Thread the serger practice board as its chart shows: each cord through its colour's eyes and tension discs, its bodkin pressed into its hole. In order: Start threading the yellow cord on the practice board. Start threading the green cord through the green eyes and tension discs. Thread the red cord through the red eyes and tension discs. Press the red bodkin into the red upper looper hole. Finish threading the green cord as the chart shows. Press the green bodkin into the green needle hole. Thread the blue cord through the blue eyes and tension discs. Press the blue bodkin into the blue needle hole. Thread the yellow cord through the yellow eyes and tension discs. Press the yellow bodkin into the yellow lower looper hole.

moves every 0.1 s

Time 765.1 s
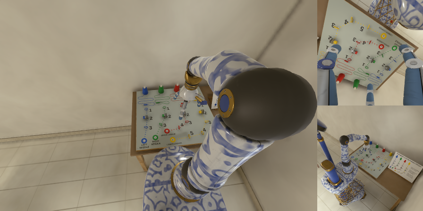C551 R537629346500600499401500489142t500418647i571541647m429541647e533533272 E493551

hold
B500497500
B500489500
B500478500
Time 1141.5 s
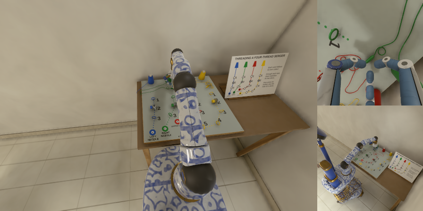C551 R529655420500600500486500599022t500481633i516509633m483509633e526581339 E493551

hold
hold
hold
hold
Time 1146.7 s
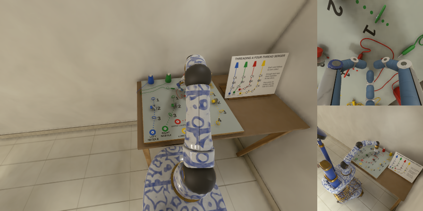C551 R551658406500600500486500599019t500483632i515509632m485509632e534567331 E493551

hold
hold
hold
R502505488e496492494
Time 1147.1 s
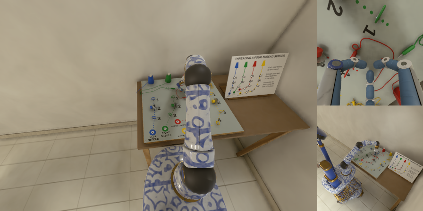C551 R551658405500600500486500599019t500483632i515509632m485509632e534567331 E493551

R504511478
R503511483
R501509494
hold
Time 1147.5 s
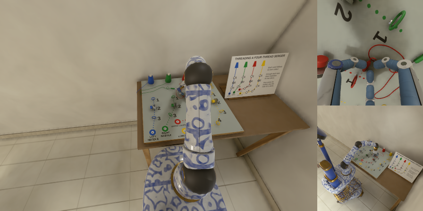C551 R551663399500600500486500599019t500483632i515509632m485509632e533564329 E493551

R500501500
hold
hold
hold
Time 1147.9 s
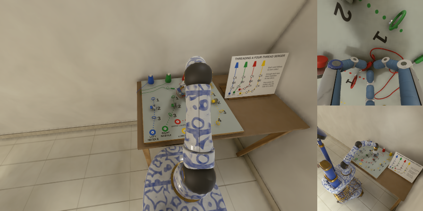C551 R552663400500600500486500599019t500483632i515509632m485509632e533564329 E493551

hold
R500490500
R500482500
R500486500
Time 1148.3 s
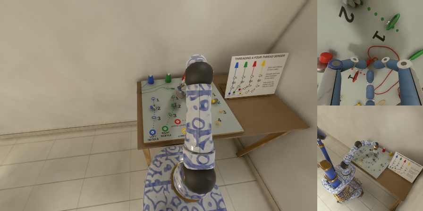C551 R552658400500600500486500599019t500483632i515509632m485509632e533563328 E493551

hold
hold
hold
hold
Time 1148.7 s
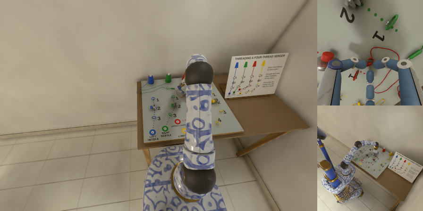C551 R552658400500600500486500599019t500483632i515509632m485509632e533563328 E493551

hold
hold
R501506502
R502511504
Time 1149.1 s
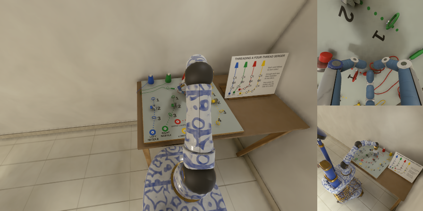C551 R552660400500600500486500599019t500483632i515509632m485509632e533563328 E493551

R501512503
R501509501
R500505500
R500501500
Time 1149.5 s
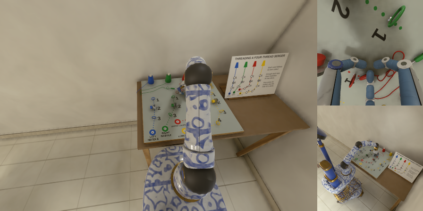C551 R552663401500600500486500599019t500483632i515509632m485509632e534565330 E493551

hold
hold
hold
hold
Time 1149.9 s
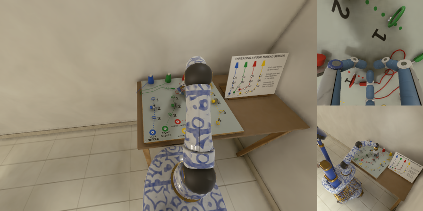C551 R552663401500600500486500599019t500483632i515509632m485509632e534565330 E493551

R500490500
R500482500
R500486500
hold
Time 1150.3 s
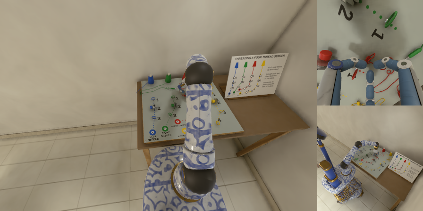C551 R552658401500600500486500599019t500483632i515509632m485509632e534563329 E493551

hold
hold
hold
hold
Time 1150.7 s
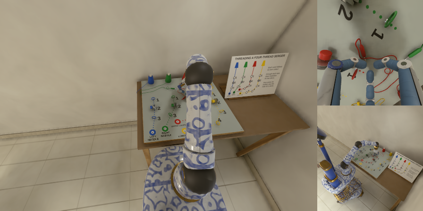C551 R552658401500600500486500599019t500483632i515509632m485509632e534564329 E493551

hold
R499505489
R499511479
R499511484
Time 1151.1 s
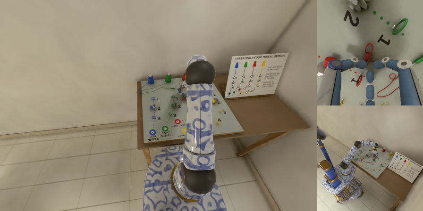C551 R552661396500600500486500599019t500483632i515509632m485509632e533561327 E493551

R499509495
hold
R500502500i500500501
Ri501500502
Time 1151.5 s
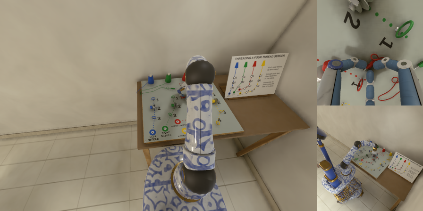C551 R551663395500600500486500599018t500483632i514508631m485509632e533561326 E493551

hold
hold
Ri502501503
R501501500
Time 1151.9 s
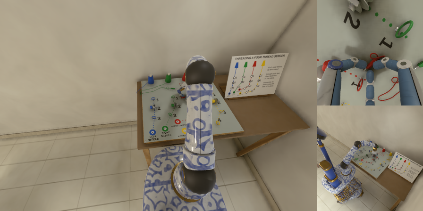C551 R551663395500600500486500599018t500483632i514508631m485509632e533561326 E493551

R501500500
R500499500i502501503
R500498500i502501503
R500498500
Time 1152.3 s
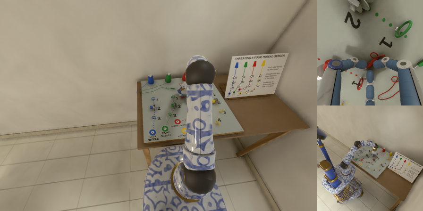C551 R551662395500600500486500599019t500483632i515509634m485509632e533561326 E493551

R500498500
R500497500
R500497500i500500499
R500496500t500498500i501501498m498501500
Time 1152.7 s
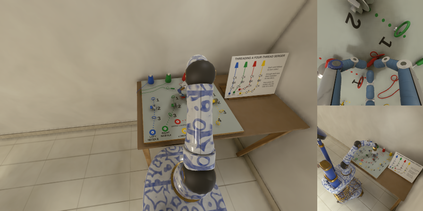C551 R551661395500600500486500599019t500483632i516509634m485509632e533560326 E493551

R500492500
R500488500
R500486500
R500487500
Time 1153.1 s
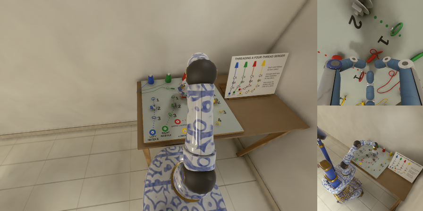C551 R551656395500600500486500599023t500481632i517510633m483510632e533559324 E493551

hold
R500498500
hold
hold
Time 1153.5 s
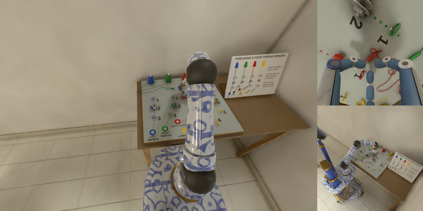C551 R551655395500600500486500599023t500481632i517510633m483510632e533558324 E493551

hold
hold
hold
hold
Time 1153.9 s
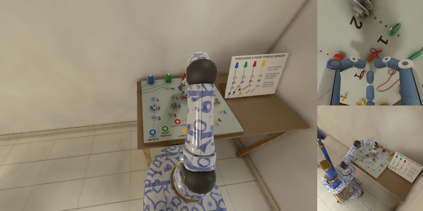C551 R551655395500600500486500599023t500481632i517510633m483510632e533558324 E493551

hold
hold
hold
hold
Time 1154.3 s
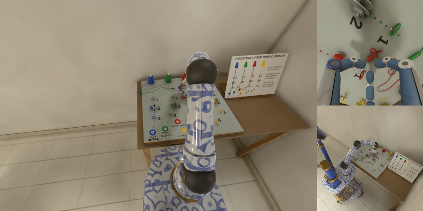C551 R551655395500600500486500599023t500481632i517510633m483510632e533558324 E493551

hold
hold
hold
hold
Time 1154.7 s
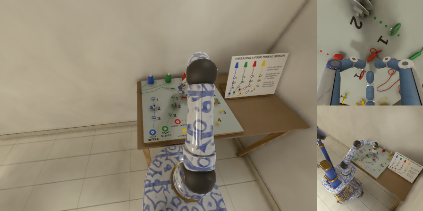C551 R551655395500600500486500599023t500481632i517510633m483510632e533558324 E493551

hold
hold
R500500501500501500500
R495498505500509503500
